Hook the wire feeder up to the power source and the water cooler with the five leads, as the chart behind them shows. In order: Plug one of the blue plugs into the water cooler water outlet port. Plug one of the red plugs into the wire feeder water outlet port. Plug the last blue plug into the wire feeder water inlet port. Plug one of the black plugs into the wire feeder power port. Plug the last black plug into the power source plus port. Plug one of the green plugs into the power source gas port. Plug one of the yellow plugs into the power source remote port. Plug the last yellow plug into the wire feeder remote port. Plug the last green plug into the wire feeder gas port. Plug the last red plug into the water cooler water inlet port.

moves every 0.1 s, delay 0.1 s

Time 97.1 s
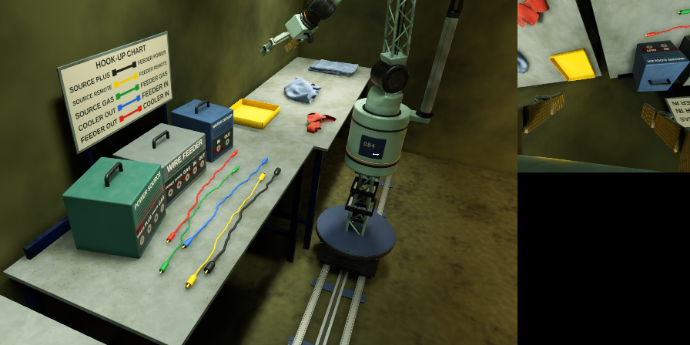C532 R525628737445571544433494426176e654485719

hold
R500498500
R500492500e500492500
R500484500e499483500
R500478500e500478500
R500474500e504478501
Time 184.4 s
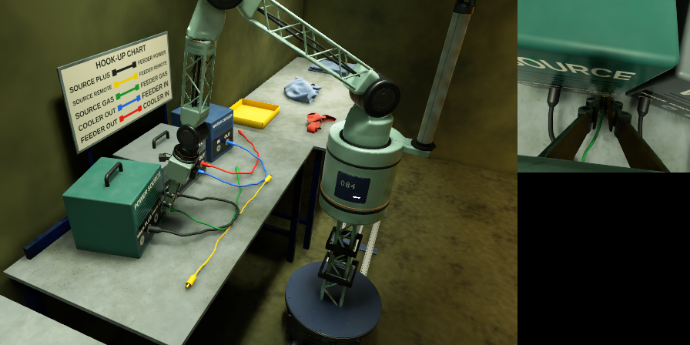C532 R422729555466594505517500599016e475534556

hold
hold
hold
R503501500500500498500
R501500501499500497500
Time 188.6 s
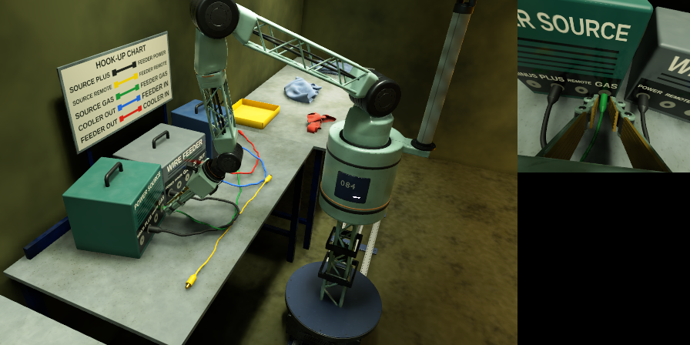C532 R426730554433573512518500598027e470550540

hold
hold
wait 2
R500500501500500500473
hold
hold
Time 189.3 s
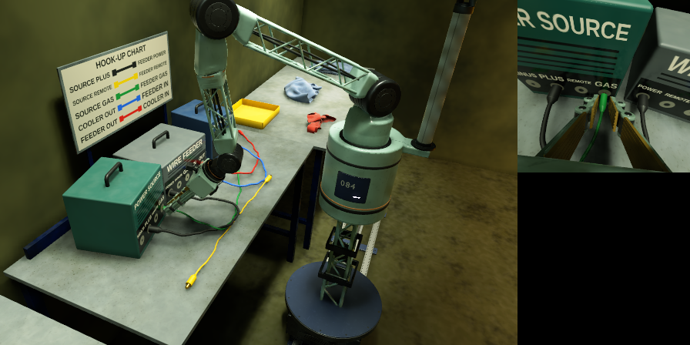C532 R426730554433573512518500598020e470550540

hold
R500500500
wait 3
R499500500
R497500500
R495500501
R494500501
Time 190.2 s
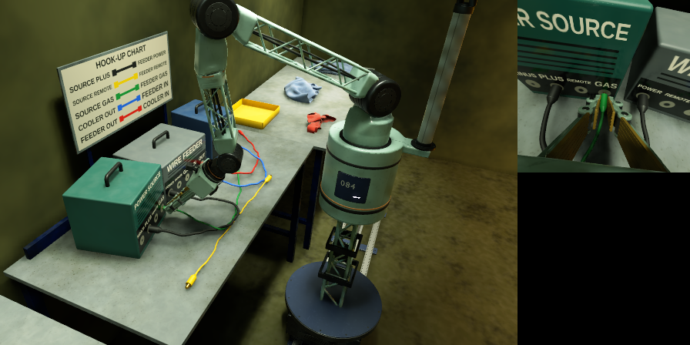C532 R426730554433574512518500598016e470550540

R492500501
R490500501
R489500502
R488500502
R489500502
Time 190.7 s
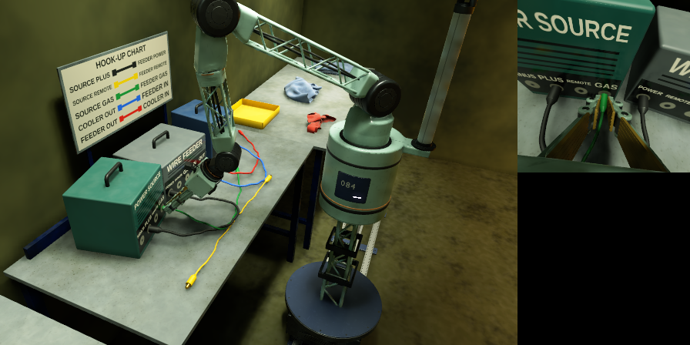C532 R424730554434574512518500598016e470549541

R488500502
R486500502
R499501500500500502500
hold
hold
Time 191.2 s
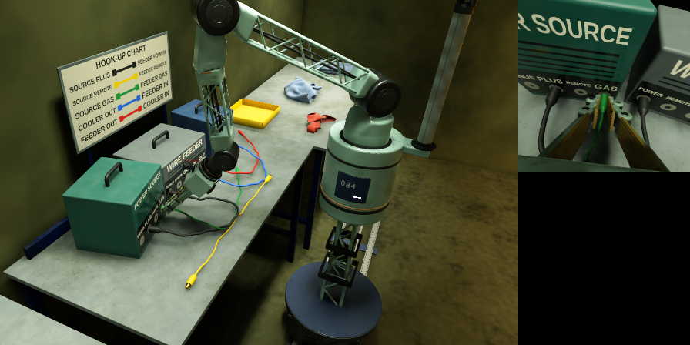C532 R424730554434574511517500598016e470550541

hold
hold
R500501501
R501500501500500501500
R502500501
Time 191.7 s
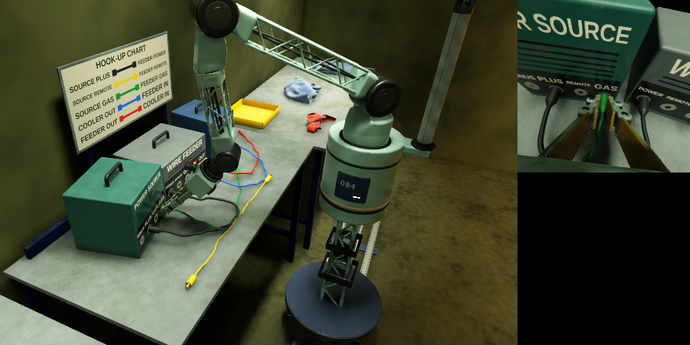C532 R424730554433573511517500599016e470550541

hold
hold
R500500500500500500500
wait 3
R500500500500500500525
hold
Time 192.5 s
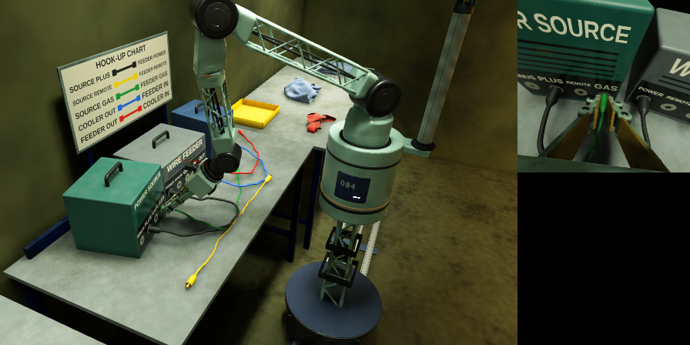C532 R424730554433573511517500598016e470551541

hold
hold
hold
hold
R503495500
R510484499501499500500
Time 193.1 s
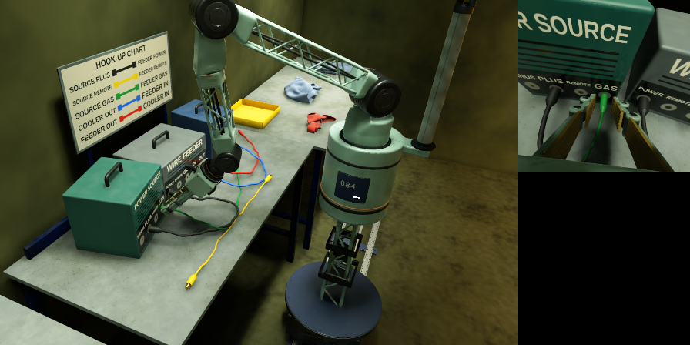C532 R424730554433573511517500599042e470550541

R518474495501496500500
R524472486500488500500
R525478476500481500500
R522488463500476500500
R520497453499474500500
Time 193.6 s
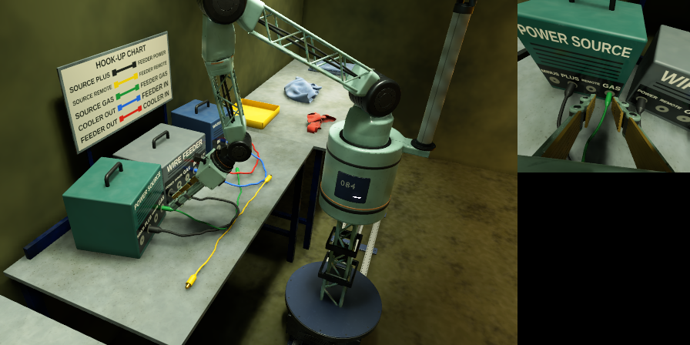C532 R435718547431573499498499600042e476539541

R518501449499474501500
R518501448498473500500
R518501447498472500500
R518501448498472500500
R518501447497472499500
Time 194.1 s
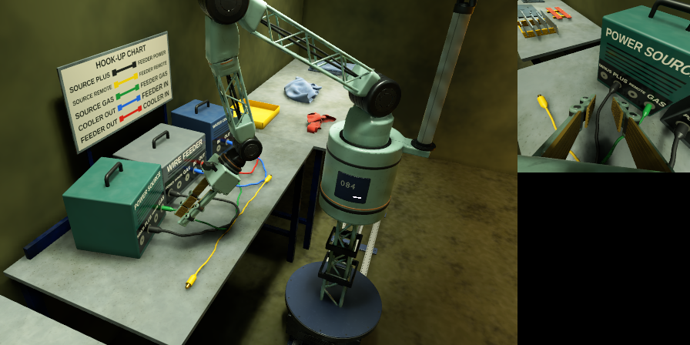C532 R444718519438572470453497588042e477540537

R519501448497472499500
R518504450497472499500
R518507450497472499500
R517512453498473499500
R515514460498476499500
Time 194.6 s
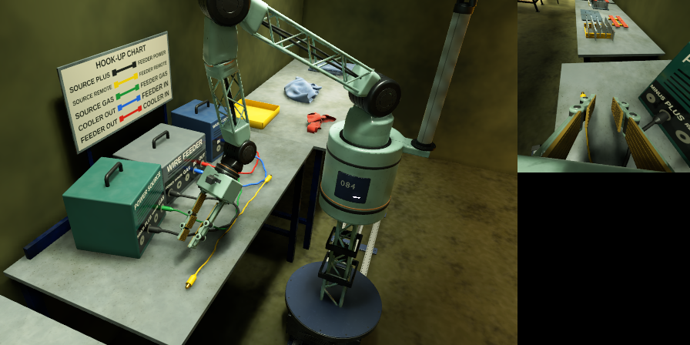C532 R453720492458572444419497558042e477542534

R512514469498481498500
R507510480498487498500
R503505491498493499500
R501502498
hold
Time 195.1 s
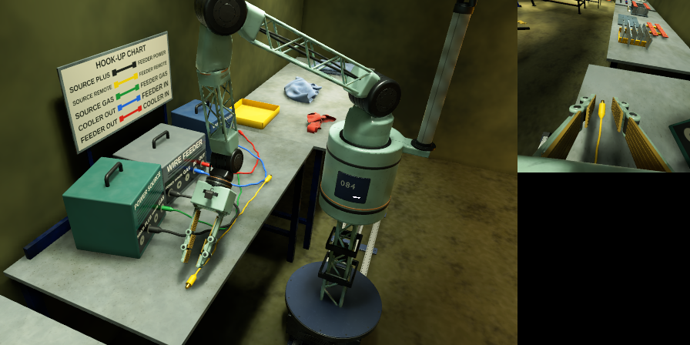C532 R457725480473572435407499537042e475547533

hold
hold
R499512499
R499525497500499500500
R498533496
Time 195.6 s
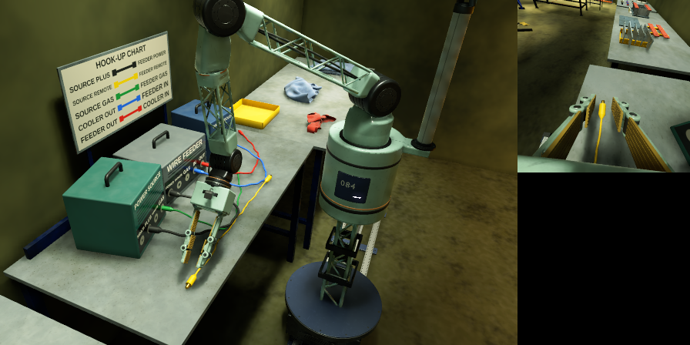C532 R457728480474571435407499537042e472552532

R499531498500499500500
R499524499
R499517499500500500500
R500508499
R500502500500500500500
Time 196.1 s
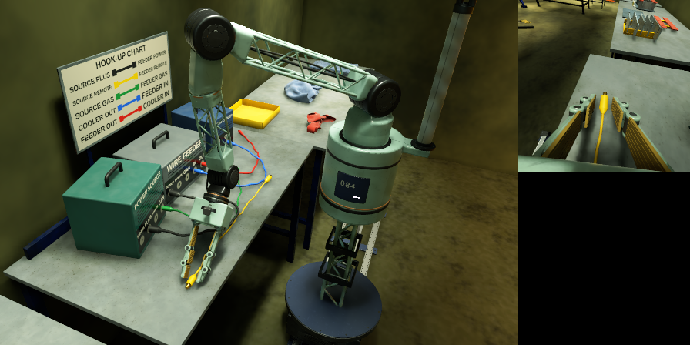C532 R456741478475571434406500535042e468564530

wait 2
R500500500500500500460
R500500500500500500460
R500500500500500500460
hold
R500500500500500500469
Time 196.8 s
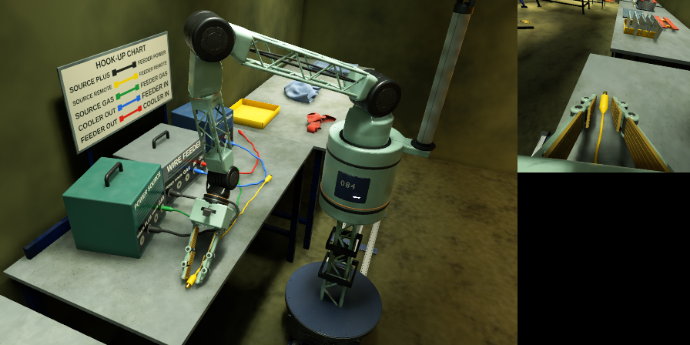C532 R456742478475571434406500535024e468564530

hold
R500498501
R499485504500503500500
R497471509500506500500
R493464520501514500500
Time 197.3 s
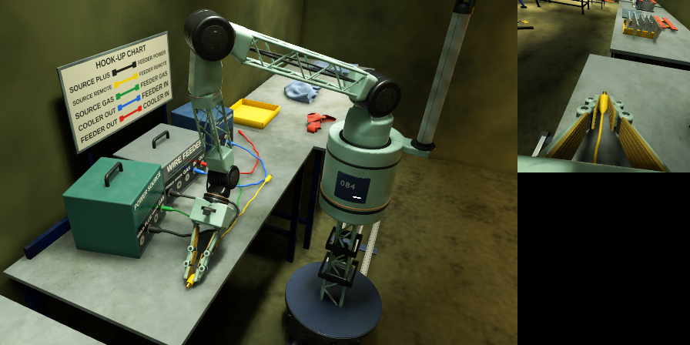C532 R455737479473571434407500538020e470558532

R488467530501522500500
R486474536500526500500
R485481539500528501500
R484489540501529501500
R484495540502530501500
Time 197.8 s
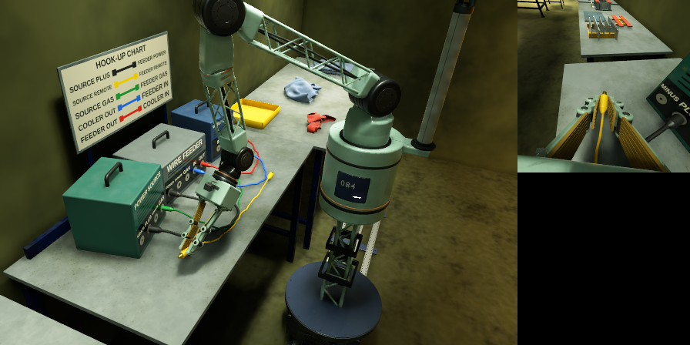C532 R449723497451571449430502571020e475546533

R484500540502531501500
R485502540503531501500
R486502540503531501500
R486501540503531501500
R485502540503530501500
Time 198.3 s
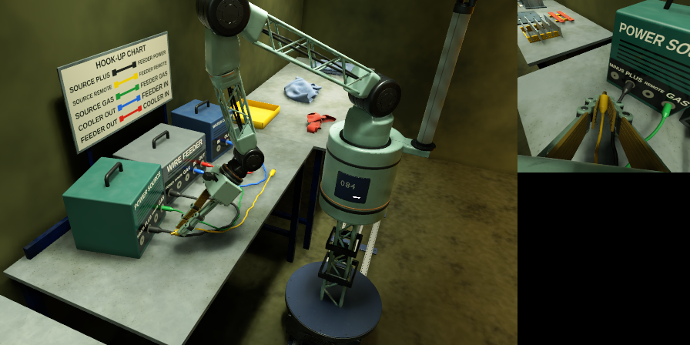C532 R442722519433572480474503597020e479546525

R484504538504529501500
R481508532503525501500
R478512523503519501500
R477515515502511500500
R479514508502505500500
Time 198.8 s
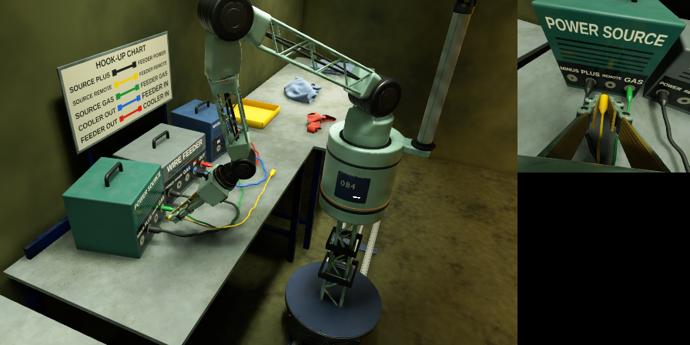C532 R432726536431571510515501599020e478549522

R487509503
hold
R500500500
R500500500
hold
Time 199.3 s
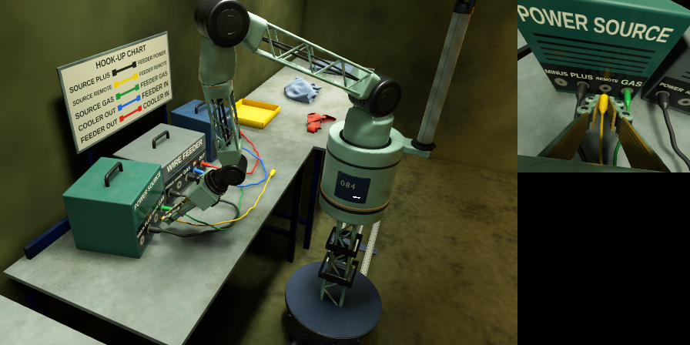C532 R428729537431571512517500599020e477551522

R498500500500501502500
R496500500500501503500
R494501500
R494500501
R494500501
